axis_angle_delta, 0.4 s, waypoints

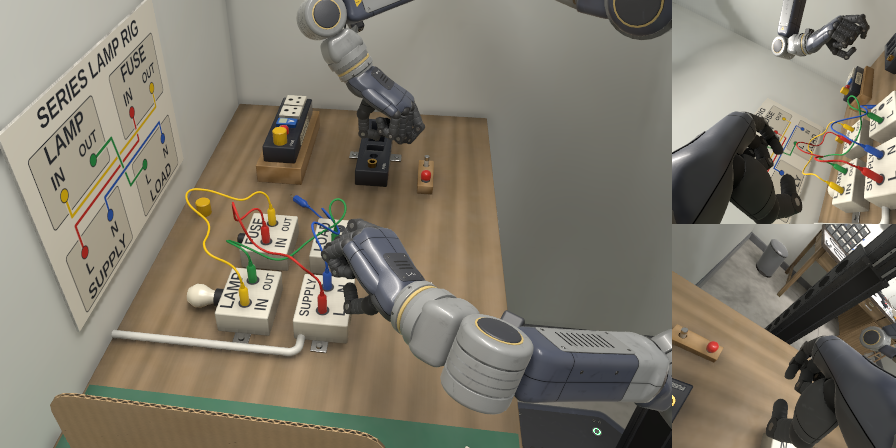R 427 -234 151, 1 7 -100, -99 15 0, 15, tips 17 26 106, 17 68 108, 7 44 74, -10 40 66, -21 39 60. L 459 131 192, 68 -35 -64, -22 74 -64, 15, tips 17 -26 106, 18 -68 108, 6 -43 74, -10 -40 66, -21 -39 59. Base. Camera 383 653 698, 12 -77 -63, -99 -14 -1

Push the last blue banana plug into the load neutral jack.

right position: 4.4 -2.4 -2.0; rotation: -0.50 -0.04 0.87 27.9; gripper: 1.6; thumb: 0.0 0.0 0.0; index: 0.0 0.0 0.0; middle: 0.0 0.0 0.0; ring: 0.0 0.0 0.0; little: 0.0 0.0 0.0
left position: 0.0 0.1 0.0; rotation: 0.64 -0.42 -0.64 0.3; gripper: 1.5; thumb: 0.0 0.0 0.0; middle: 0.0 0.0 0.0; ring: 0.0 -0.1 -0.1; little: 0.0 0.0 0.0
base: 0.0 0.0 0.0
